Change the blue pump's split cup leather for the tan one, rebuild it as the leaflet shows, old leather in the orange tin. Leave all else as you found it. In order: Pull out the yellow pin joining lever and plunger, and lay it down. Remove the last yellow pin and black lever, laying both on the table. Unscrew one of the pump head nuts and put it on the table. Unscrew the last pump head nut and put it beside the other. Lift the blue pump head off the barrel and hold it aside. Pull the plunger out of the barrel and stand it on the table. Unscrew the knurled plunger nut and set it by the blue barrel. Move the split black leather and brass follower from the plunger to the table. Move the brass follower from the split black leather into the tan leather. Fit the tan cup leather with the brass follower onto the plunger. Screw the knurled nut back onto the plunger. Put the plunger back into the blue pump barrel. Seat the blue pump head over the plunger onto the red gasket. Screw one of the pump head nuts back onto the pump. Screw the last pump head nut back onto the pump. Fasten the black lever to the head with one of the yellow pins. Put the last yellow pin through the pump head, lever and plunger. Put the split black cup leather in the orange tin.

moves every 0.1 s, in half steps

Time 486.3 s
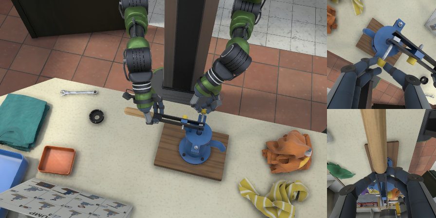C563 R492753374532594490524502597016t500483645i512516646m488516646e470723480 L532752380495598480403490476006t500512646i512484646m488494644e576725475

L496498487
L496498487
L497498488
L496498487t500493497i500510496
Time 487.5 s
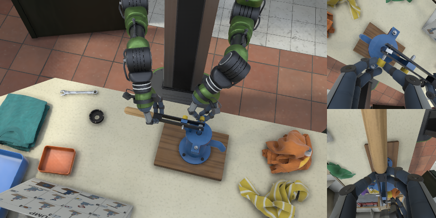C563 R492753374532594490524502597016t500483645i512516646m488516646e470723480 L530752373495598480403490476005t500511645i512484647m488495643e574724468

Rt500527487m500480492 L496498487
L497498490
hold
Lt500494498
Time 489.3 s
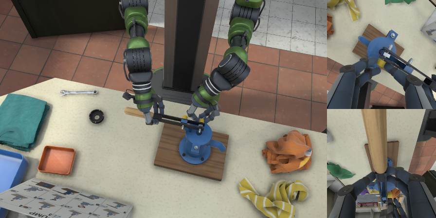C563 R492753373532594490524502597022t500480646i512519646m488519647e470723480 L530752371495598479403490476011t500514646i512481647m488491644e573724467

Rt500490500i500509500m500509500 Lt500506500i500496500m500493501
Ri500508500m500509500 Lt500506500i500499500m500493502
Lt500506500i500502500m500494502
Rt500498500 Lt500505500m500496502
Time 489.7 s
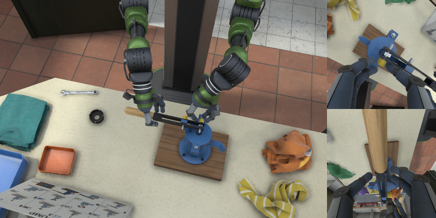C563 R492753374532594490524502597039t500471646i512527646m488527647e470723480 L530752372495598479403490476020t500519645i512480647m488484646e573724467

R499498502t500499500 Lt500506500i500501500m500496501
R495484504t500491500i500510501m500509500 L502498514t500507500i500498500m500495500
R489466505t500483500i500518501m500517500 L507498531
R480450510t500484500i500517500m500517500 L515498552t500506501
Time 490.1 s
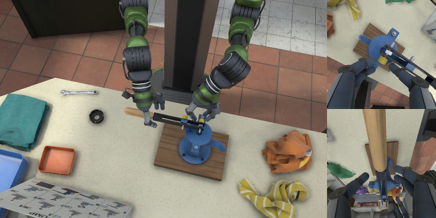C563 R491751374532594490524502597062t500460646i512539647m488538647e470723480 L531752374495598479403490476029t500525645i512479647m488480646e574724468

R471440515 L525498564t500499500
R455448524500510500500 L545498570t500497500
R434464532503524503500 L571498567t500496500
R411488545506538505500 L595498562
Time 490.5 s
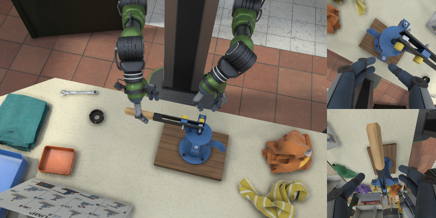C563 R483743377531594488530502595076t500453646i512546647m488546647e469723480 L538752384495598479403490476027t500523645i512479647m488479646e577725479

R390504553508548506500 L612498557
R379516558508552506500 L624498556
R372520562509556508500 L628498554
R370522563509556508500 L628498554
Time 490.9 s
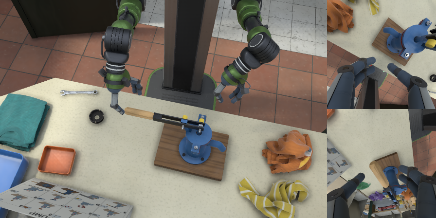C563 R464746386524596485556499583076t500453646i512546647m488546647e467724488 L557751392494598479404489476026t500522645i512479647m488479646e577724490

R371524564509556508500 L626498553
R371524564509556508500 L610498547
R371524564509558508500 L588498537
R374524561507558508500 L557498525
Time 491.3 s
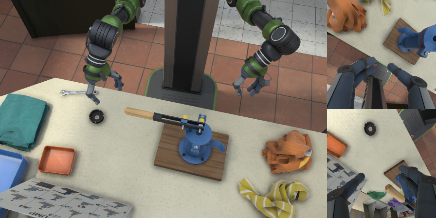C563 R444749395516597483578499562076t500453646i512546647m488546647e467725494 L574751399494598479404489476026t500522645i512479647m488479646e572723495

R377528558509558508500 L531500514
R392544552507550508500
R412562542506540507500
R440588530504526505500
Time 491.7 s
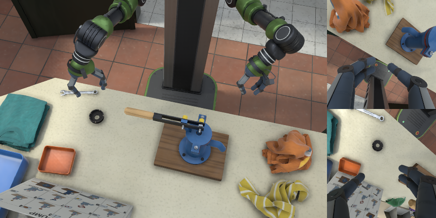C563 R427757403508598483592499540076t500453646i512546647m488546647e468725497 L576751400495598479403490476026t500522645i512479647m488479646e571723495

R464608519
R482606511
R493590506
R499560504501500502500
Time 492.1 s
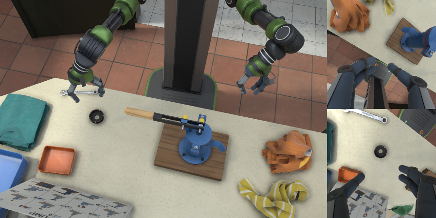C563 R424772404507598483593500536076t500453646i512546647m488546647e469725500 L576751400495598479403490476026t500522645i512479647m488479646e571723495

R501534502
hold
hold
hold
hold
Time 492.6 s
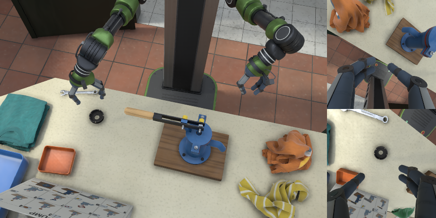C563 R424775404506598484593500536076t500453646i512546647m488546647e469725500 L576751400495598479403490476026t500522645i512479647m488479646e571723495

hold
hold
R502498501 L502500501
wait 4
R501502502 L501500504
R501510502e500510500 L501508504e500510500
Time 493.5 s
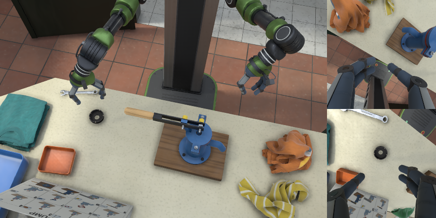C563 R424775404506598484593500537076t500453646i512546647m488546647e469725500 L577751400495598479403490476026t500522645i512479647m488479646e571723494

R501524502e500524500 L501524502e500524500
R501540502e500540500 L501542502e500540500
R501556502e500550500 L501558502e501550502
R501564502e500556500 L501566502e499554502
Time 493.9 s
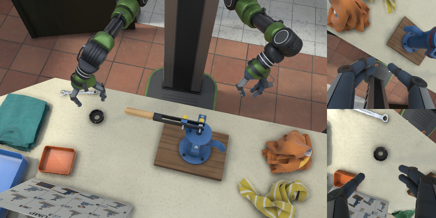C563 R424781404506598484593500537076t500453646i512546647m488546647e469730500 L577757400495598479403490476026t500522645i512479647m488479646e571728495

R501564502e500558500 L501564502e501556502
R501560502e500558500 L501558502e500558500
R501558502e500558500 L501556502e500558500
R501556502e500558500 L501554502e500558500
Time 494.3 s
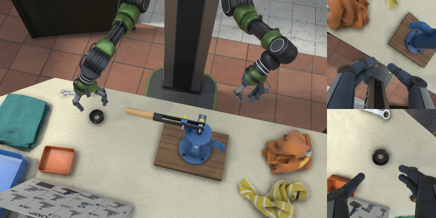C563 R424791404506598484593500537076t500453646i512546647m488546647e469739500 L577767400495598479403490476026t500522645i512479647m488479646e571737495

R501556502e500558500 L501556502e500558500
R501556502e500558500 L501556502e500558500
R501556502e500558500 L501556502e500558500
R501552502e500558500 L499552502e501558498
